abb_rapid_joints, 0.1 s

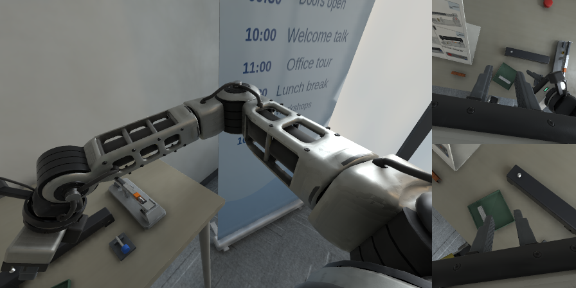R joints 96 17 -99 104 -101 50 26, 423 100 877, 22 51 -83, 92 -40 0, 32. L joints 128 51 -86 120 -80 103 82, 388 201 1095, 46 11 -88, 23 -97 0, 36. Torso joints 311. Base. Camera 110 -56 1207, 67 -53 -52, -62 -78 0
T_ROB_R: MoveAbsJ [96.0,17.0,-99.2,104.2,-100.7,49.8,26.1], vmax, fine, tool0;
T_ROB_R: g_MoveTo 32.3;
T_ROB_L: MoveAbsJ [128.2,51.0,-86.2,120.4,-80.5,102.6,81.6], vmax, fine, tool0;
T_ROB_L: g_MoveTo 36.2;
Set_torso [311.3];
Set_base [0.0,0.0,0.0];

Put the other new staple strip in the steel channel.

T_ROB_R: MoveAbsJ [94.1,12.7,-99.5,102.6,-98.7,48.1,19.2], vmax, fine, tool0;
Set_base [0.1,0.0,0.0];
